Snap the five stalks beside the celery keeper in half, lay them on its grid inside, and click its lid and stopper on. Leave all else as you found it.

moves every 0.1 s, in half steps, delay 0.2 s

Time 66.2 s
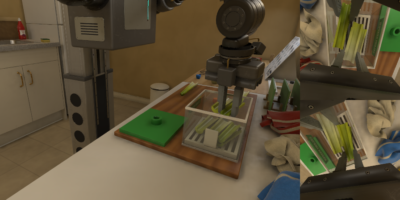C520 R554547363509599511574501433021e501458320 L562549387492599489422500563034e571457453

R499526502 L499532502
R499514502500500500510 L499518502500500500510
R499508502500500500508 L502508501500500500508
L500504500
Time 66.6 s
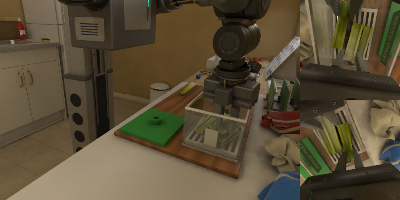C520 R553556363509599511574500433021e503465320 L562559387492599489422501563034e570465452

R500502500
L500500500
hold
hold
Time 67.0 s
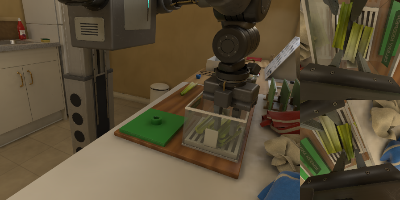C520 R553557364509599511574500433029e503465321 L562560387492599489422501563042e570466451

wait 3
R500484500 L500482500
R500466500 L499462502
R501442503 L501434503
R501426505 L501416505
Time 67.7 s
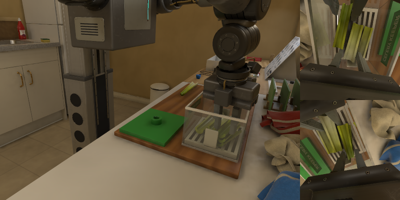C520 R554555363509599511574500433029e503465320 L562558387492599489422501563042e570465451

R506418513 L508404514
R512422523500498500500e512446519 L516410528
R521442540500496500500 L529434545502498501500
R528466551499496502500 L537462559e538464557
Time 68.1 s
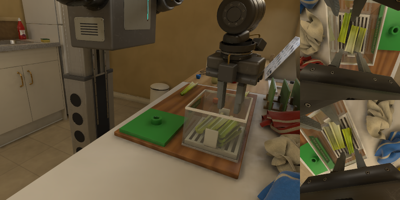C520 R554541365510599511574500433029e502457321 L563542389492599489422501563042e572455454

R536488565499496502500 L549486575499496502500e549478571
R544496575500496500500 L556496586
R546500583500494500500 L560500596500496500500
R547498586500494500500 L561498598502496501500
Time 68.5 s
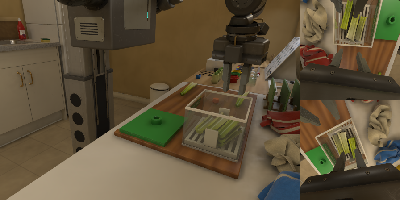C520 R560535376509599511576500435029e509450327 L571534401492599489421501561042e579447466

R547500586500494500500 L561500598502496501500
R546500583501494498504e559498569 L560502596500496500504
R547500586501494498500e558498576 L562502597500496500500
R545498585500494500500e552496577 L562500597
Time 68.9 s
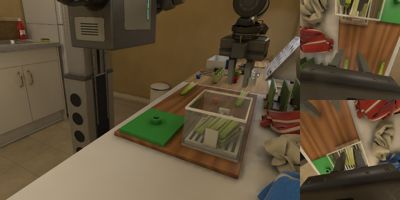C520 R570534393508599511578500438029e523451340 L583534421492599488419500559042e589446485

R547498586500494500500e550500581 L562500599502496501500e518492592
R546498583e545500582 L561498598e513492589
R547500586501494498500 L561498598500496500500e508494588
R546502583501494498500 L560502596500496500500
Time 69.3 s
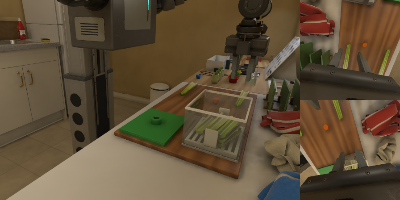C520 R579534410508599511581501441033e533450355 L595535440492599488418500557046e595445504

R545510582500494500500 L559512593500496500500
R544524579498496499500 L557524592
R541548573498496499500 L554548583501496498500
R535570562501496498500 L547570574
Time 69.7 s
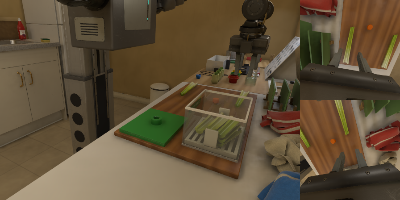C520 R588536427507599512583501444033e541451373 L607536460492599488416500555046e596445522

R530586552501496498500 L539586560e507548532
R524588542501496498500 L532588549500498500500e506546522
R517574531 L522574534
R510554518 L514552524
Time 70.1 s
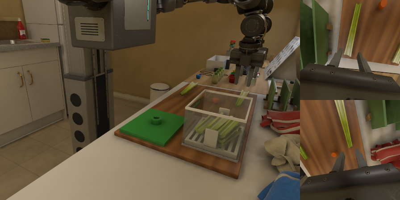C520 R595550439507599512585500447033e546461390 L616550474493599488415500553046e597453532

R505528508 L506526510
hold
hold
hold
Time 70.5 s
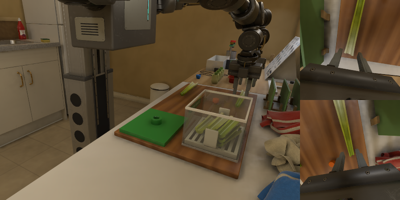C520 R597559443507599512585500447033e547470397 L619560478492599488415500553046e598460534

hold
hold
R499516497 L499516497
R498532496 L498532496
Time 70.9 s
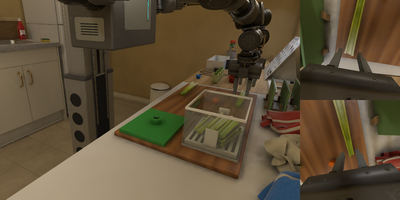C520 R597559443507599512585500447033e547470397 L619560478493599488415500553046e598460534

R498544496 L496542495502498501500
R499542497 L498540496
R498532499 L498530499
R500516500500500500481 L499518502500500500482
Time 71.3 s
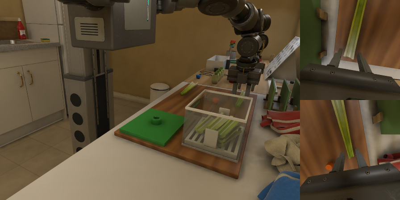C520 R597566442507599512585500447033e547473397 L618566477492599488415500552046e598463533

R500508500 L500508500
hold
R500502500
hold
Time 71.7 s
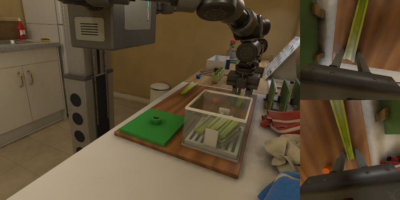C520 R597569442507599512585500447025e547477398 L618569477492599488415500552035e599467531

hold
hold
L498500499500500500495
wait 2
R500482500e501480498 L498484499
R495462497 L496464495
R480434483500506500500 L481434482500496500500
R461414468500512500500 L461414468500488500500
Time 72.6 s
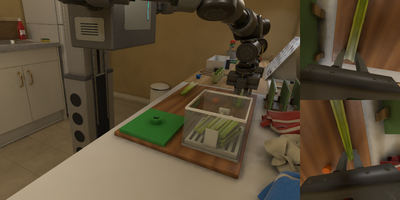C520 R597567442507599512585500447019e547474398 L618567477492599488415500552032e598465532

R448402453501516498500 L449402456500482500500e493440500
R445404451502520501500 L446402454500480500500e491438495
R449416456502522501500 L452416463500478500500e491448495
R458434468499522502500 L463434476500476500500e492462498
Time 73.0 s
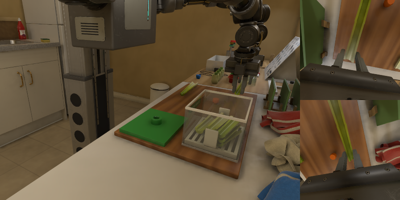C520 R591553437508599511582499443020e546465386 L612553472493599488412500548032e598457532

R472456481499520502500e487464471 L479458492499478502500
R482474494499514502500e491468488 L488474500499486502500
Re497482498 L495490501
hold
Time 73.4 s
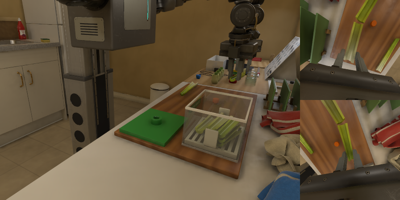C520 R582539430510599510574499433019e542455374 L604539466495599487406500535032e596448532

L498500499
hold
hold
R495486492 L494488494500502500500
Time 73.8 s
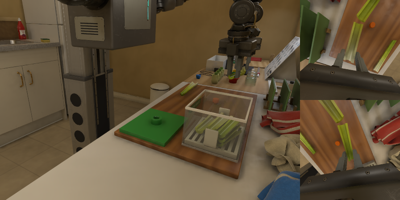C520 R581538430510599510572500430019e542453374 L604538467495599487405500532032e596447533

R489474484 L489476484500506500500
R481470466 L478472466500512500500
R469478449502498501500 L468476451501516498500
R458488429 L456486432501518498500
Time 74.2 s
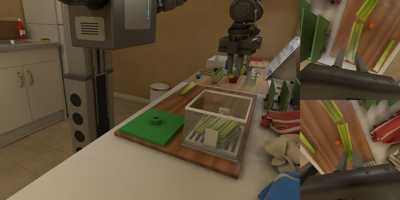C520 R580535428510599509572499430019e540450371 L602535465495599487406500535032e596445530

R448496414502498501500 L446496417500520500500
R443500404500498500500e446494403 L438500408501522503500e496494405
R439500399500498500500e438494403 L435500401500524500500e488492398
R437500398500498500500e432496407 L433498400500522500500e483494395
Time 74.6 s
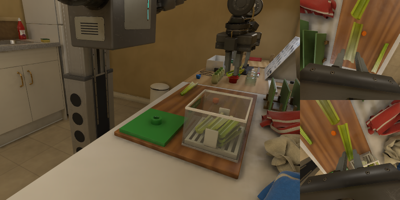C520 R573533416510599510572500431019e535450358 L595533453494599488411500545032e596444520

R438500401e427500411 L432500402498520499500e479500397
R442500405499498502500e427500420 L433500400500516500500e475502397
R448500414499498502500e428502430 L435500401500510500500e468504397
R456500425e432504442 L435500401e462502399
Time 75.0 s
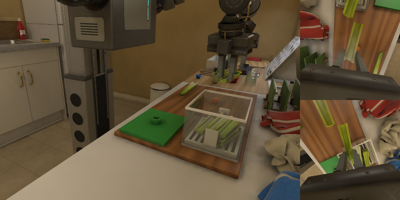C520 R561533395510599511573500432019e521449339 L582533433492599489419500558032e593443499

R461500433e439504450 L434500403497502501500
R467500439e444502458 L432500402
R470500445500500500500 L435500406
R479502457 L443502415
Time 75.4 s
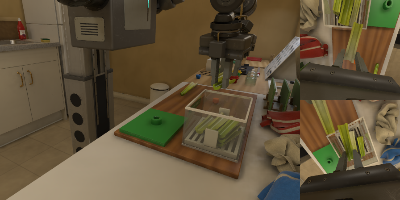C520 R551533379510599511574500433019e508450326 L569533413491599490422500562032e585443478

R486508469 L453510430500500500500
R492530482 L467534453
R497554494 L484562476
R501574498 L495584492
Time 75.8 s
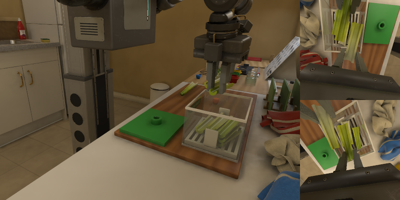C520 R547534370510599511574500433019e499451320 L557534396491599490422500563032e575446461

R502580501 L500590500
R500570500 L499578502
R500550500e508530502 L500558500
R499528502e503514499 L500534500
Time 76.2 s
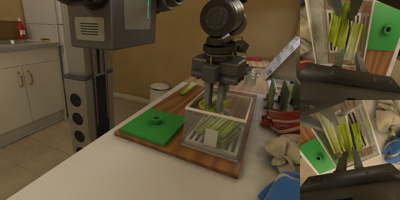C520 R546547369509599511574501433019e500460319 L554549392491599490422499563032e573457456

R499516502500500500510e503510502 L499518502500500500510
R501508503500500500508e502506501 L499506502500500500508
R502504501e502502501 L500504500e500494500
R500500500
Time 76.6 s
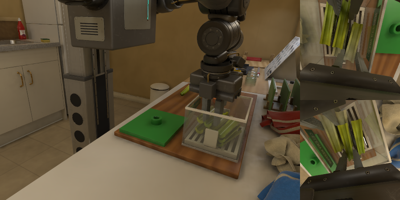C520 R546554369509599511574500433019e501465319 L554557392491599490422500563036e573463455

hold
hold
hold
hold
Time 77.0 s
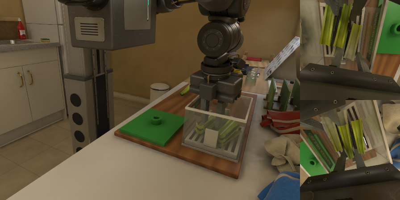C520 R546555369509599511574500433027e501465319 L554558392491599490422500563040e573463454

hold
R500490500 L499488502
R500476500 L499472502
R500458500 L500452500
R499446502 L500438500
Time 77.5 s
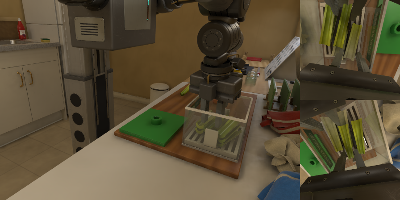C520 R546555369509599511574500433027e501465319 L554557392491599490422499563040e573462454

R499442502 L500430500
R500446500 L499436502
R500462500 L499454502
R500478500 L500472500500500500500
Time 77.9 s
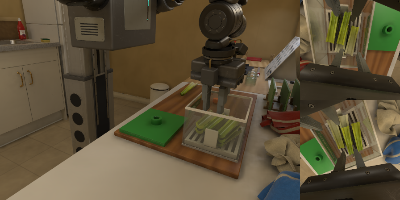C520 R546545369509599511574500433027e500459319 L554546392491599489422500563040e573455456

hold
hold
R500500500
hold
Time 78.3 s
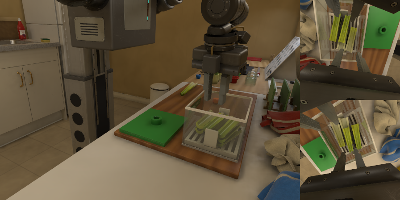C520 R546539369509599511574500433027e499455319 L554539392491599489422500563040e573450457

hold
B500500505
B500500518
L502500501 B500500537
R504500505 L504500505 B500500553
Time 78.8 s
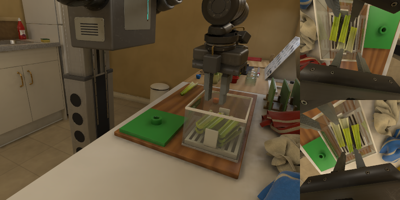C520 R547539369509599511575500433027e499455319 L555539393491599489422500562040e573450457

B500500562
B500500564
R499498502 L499498502 B500500556
B500500543
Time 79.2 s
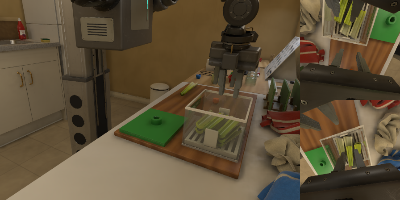C520 R562539384507599512584500446027e519455326 L566539409493599488413500549040e573450473

B500500524
R498500496 L498500496
L499500495
R498500496
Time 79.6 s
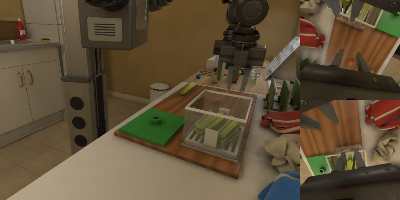C520 R570539396506599513589500455027e537455335 L571539420494599487408500539040e572450487

hold
hold
hold
R498500508 L499500509
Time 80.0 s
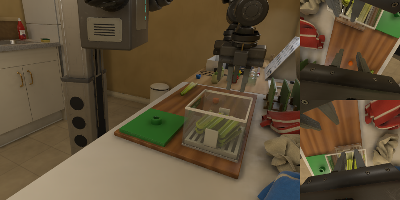C520 R569539395506599513589500455027e537455334 L571539419494599488408500540040e572450487

R494500515 L499500518
R489500531 L498500536
R486500547 L496500554500502500500
R481500568 L495500576
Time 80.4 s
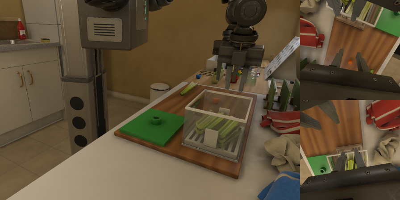C520 R569539396506599513589500455027e538455335 L571539422494599488408500540040e572450488

R478500580 L495498592500502500500
R475498590 L494498605500502500500e526488594
R472498595500502500506 L492500612500504500506
R468500597e552488589 L492500612
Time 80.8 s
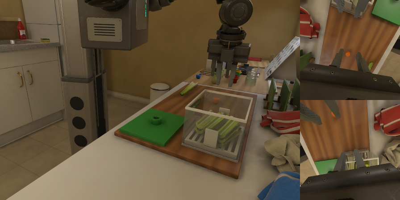C520 R565539410506599513589500455027e545455343 L570539437494599487409500541040e577450501

R469500596 L491500611
R472500595 L492500609502502501500
R472500595 L492500609502504501500
R471498597e532490607 L493500610e494494605
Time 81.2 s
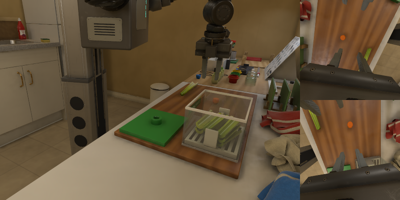C520 R558539432506599512589500454033e557453365 L568539462494599487409500542046e581448527

R469500596e522470613 L493500610500504500500e487494609
R470502594500500500500e515470613 L492504609e481498607
R471510592 L491510606
R474530587 L492530600502502501500
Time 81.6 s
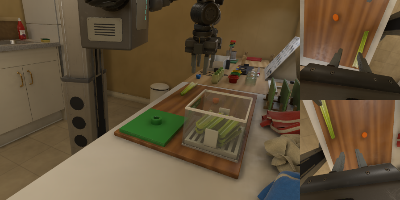C520 R553539449506599512589500454033e562450382 L567539482494599487410501545046e580447544

R477552579 L496552590
R480570565 L496572579502502501500
R485576554 L497578563500502500500
R488568537e502566548 L497568545
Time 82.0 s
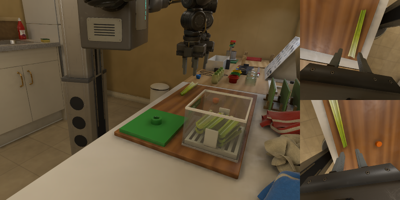C520 R547549467506599512589500454033e564457407 L565549503494599488411500546046e575455567

R491550523e501554526 L498550527
R495526509 L498524511
R499510502500502500500 L498510503
hold
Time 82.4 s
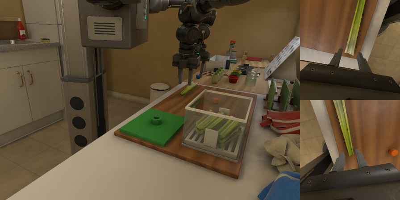C520 R545560473506599512589500454033e564468414 L564560510493599487411500546046e573465573

hold
hold
R498516496 L499516497
R496532495 L497532494e507522488
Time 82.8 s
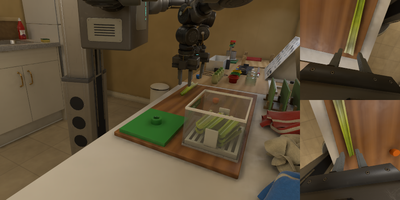C520 R545559473506599512588500453033e564467414 L564559510494599488411500546046e573464573

R496542495 L497542494e508528486
R499542497 L499540495e507526488
R499532497 L498532499
R498520499501500498481 L498520499500500500482
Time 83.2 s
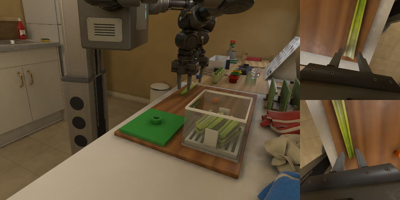C520 R545566472506599512588500453033e565472414 L564566509494599488411500546046e574468571

R500508500 L500508500
hold
L500502500
hold
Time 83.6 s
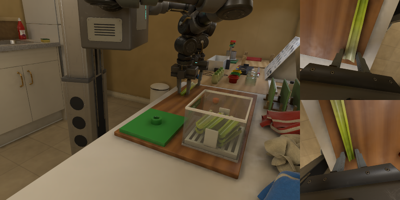C520 R545569472507599513588500453024e564476414 L564569509494599488411500546035e574471570

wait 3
R498484499 L500484500
R499462495 L500464496
R496434472500506500500 L497434473500494500500
R491414448500512500500 L493414449500488500500
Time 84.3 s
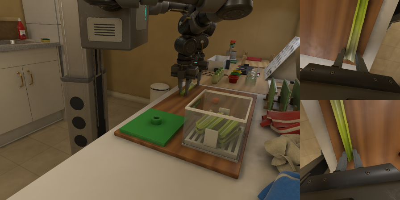C520 R545569472507599513588500453019e564475414 L564569509493599488411500547032e574471571

R488402430500516500500 L489400431500482500500
R487406427499520502500e493408438 L488402430500480500500e512416435
R488420437499522502500e487408451 L488418442500478500500
R486434452499522502500e481406466 L488434461500476500500
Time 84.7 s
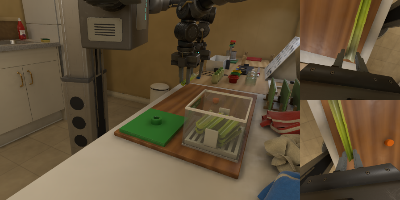C520 R543553464508599512586499449020e565462406 L563553500494599487409500542032e577459564

R487456474500520500500e483430485 L492458482499478502500
R490474489500514500500e489456496 L494474494499486502500
R494490499499508502500 L497488501
hold
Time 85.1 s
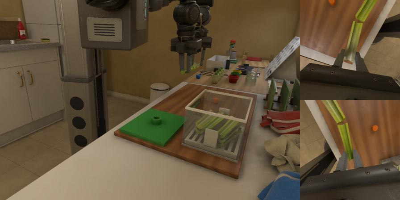C520 R541539453510599511578500437019e561443399 L560539491496599487404500528032e577446555

hold
hold
R500500500
B500500496
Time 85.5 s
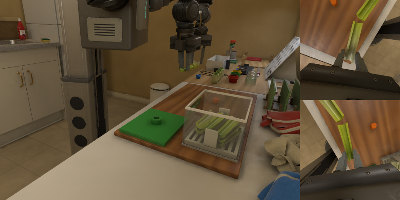C520 R540538453509599510576500435019e561442399 L560538492496599487404500526032e577445555

B500500486
B500500470
L500500496 B500500454
B500500441
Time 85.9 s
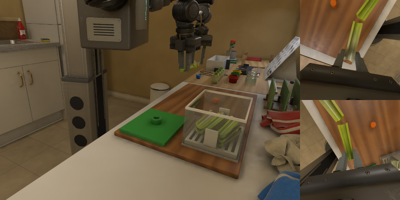C520 R540538452509599510575500433019e560442398 L561538490496599486404500529032e578445554

R499500495 B500500432
L499500497 B500500427
B500500427
B500500430
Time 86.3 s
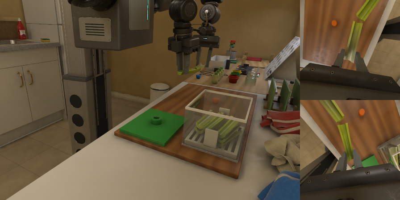C520 R536538438511599508562500421019e548442383 L563538471494599488411500545032e590445534

B500500436
B500500445
B500500459
B500500474
